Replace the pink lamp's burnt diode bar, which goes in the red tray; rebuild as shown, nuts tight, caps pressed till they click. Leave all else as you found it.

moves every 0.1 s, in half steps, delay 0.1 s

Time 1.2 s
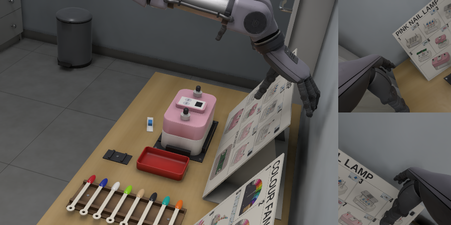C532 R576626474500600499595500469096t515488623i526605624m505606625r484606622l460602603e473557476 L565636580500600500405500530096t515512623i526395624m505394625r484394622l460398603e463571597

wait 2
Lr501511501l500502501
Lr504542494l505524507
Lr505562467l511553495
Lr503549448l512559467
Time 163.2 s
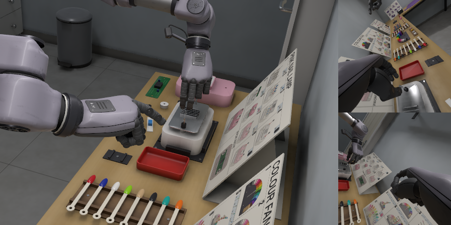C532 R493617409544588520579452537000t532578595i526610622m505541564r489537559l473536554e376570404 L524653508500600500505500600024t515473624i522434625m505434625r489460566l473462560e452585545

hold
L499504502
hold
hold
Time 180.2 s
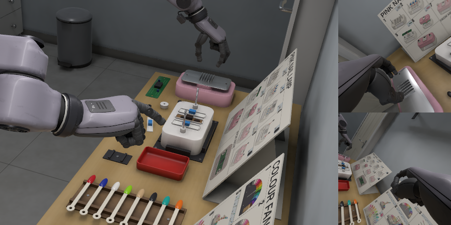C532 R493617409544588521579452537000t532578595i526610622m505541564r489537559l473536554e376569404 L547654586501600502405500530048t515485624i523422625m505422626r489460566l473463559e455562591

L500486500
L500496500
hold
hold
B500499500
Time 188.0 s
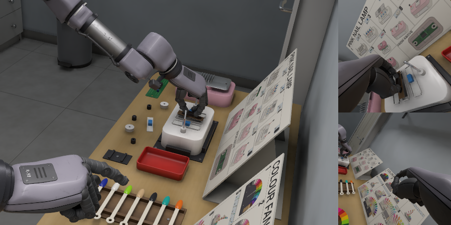C532 R480617368544588520579452537000t532578595i526610622m505541564r489537559l473536554e363570363 L530666524508597525401505512011t514466624i522437625m505444623r489459559l473462554e433580520

L498480499r500499498
Lt502496499i500505499r500499500
L500496500t501495499i500504499l500499500
hold
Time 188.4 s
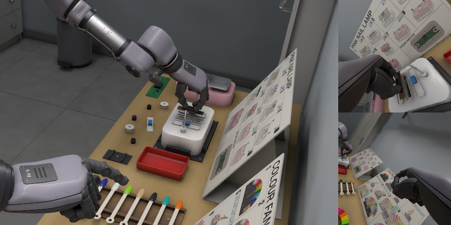C532 R480617368544588520579452537000t532578595i526610622m505541564r489537559l473536554e363570363 L530664524508597525401505512012t514468624i522437625m505443624r488458559l473461553e431580521

hold
hold
L500488500
L498472499
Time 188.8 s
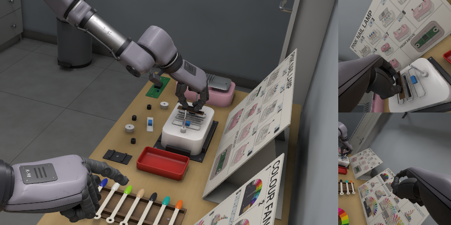C532 R480617367544588520579452537000t532578595i526610622m505541564r489537559l473536554e363570363 L529663524508597525401505512012t514467624i522437625m505443624r488458559l472461553e431579521

L495456489
L489446475499502502500
L477454449496502502500
L465470428493500503500t501494499i500505499
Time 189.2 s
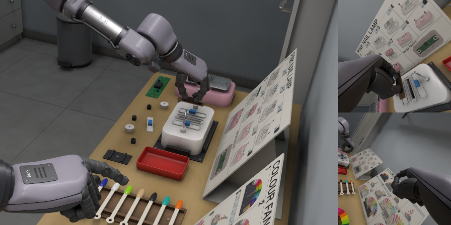C532 R480617368544588520579452537000t532578595i526610622m505541564r489537559l473536554e363570363 L527653518508597523401505513012t514467624i522437625m505443624r488458559l472461553e425578522

L461488418493500503500t501493498m500501500r500500499
L462498419493500503500t501492498i500506499l500500499
L468510431493500503500t501494498r500499498
L474524444493500503500t501497499i500506498m500499500r500499499
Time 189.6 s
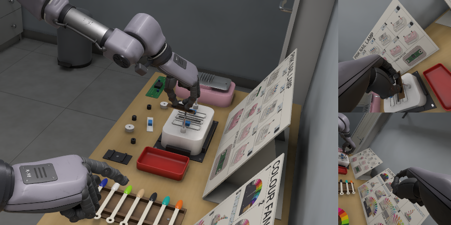C532 R480617367544588520579452537000t532578595i526610622m505541564r489537559l473536554e363570363 L518653500506598518401503512011t514467624i522437626m505444624r488458557l472461552e417580508

L476546448494502501500
L475568445494502501500t501496499r500501501l500500501
L476576448494500501500i500504499r500501502
L480570459496500502500t501494499
